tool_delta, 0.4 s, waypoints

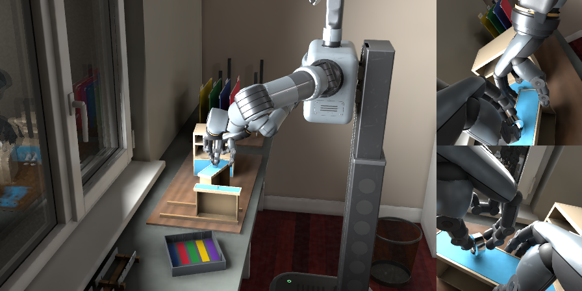R 19 838 1917, -16 94 -31, -88 0 47, 51, tips 17 11 124, 26 79 125, 6 78 124, -14 43 56. L -7 802 1867, 0 100 0, 23 0 -97, 16, tips 17 -31 124, 25 -64 125, 6 -64 125, -13 -40 67. Base. Camera 967, 0 37 93, 100 -1 0

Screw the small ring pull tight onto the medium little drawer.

R499500501500500500485t503537492i500484497m499482494r500500500 L500500500500500500488t500497500i499509500m500508500r500500499 B500500500
